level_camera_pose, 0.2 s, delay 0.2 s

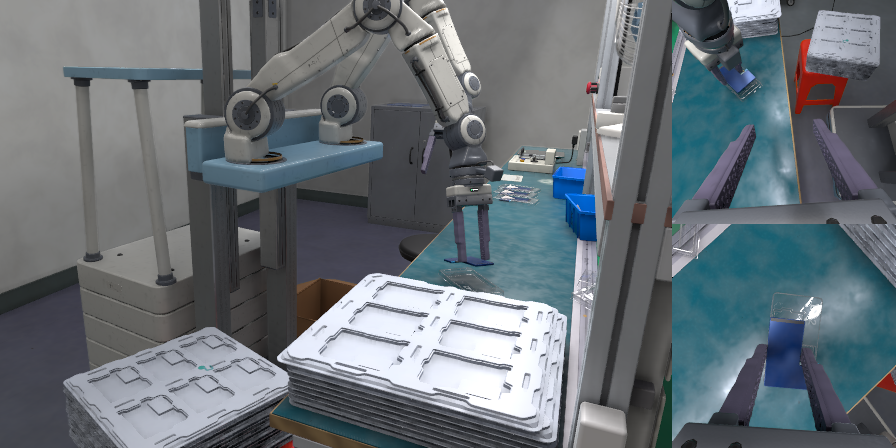R 280 348 988, 9 95 -31, -96 -1 -29, 40. L 250 221 1221, -29 74 -60, -90 0 44, 68. Camera 1153, 1 28 96, 100 -2 0
R570587497509595469404499471040 L562555555471574440410500544068

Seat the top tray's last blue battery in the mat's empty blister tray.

R570591494508596472404500471034
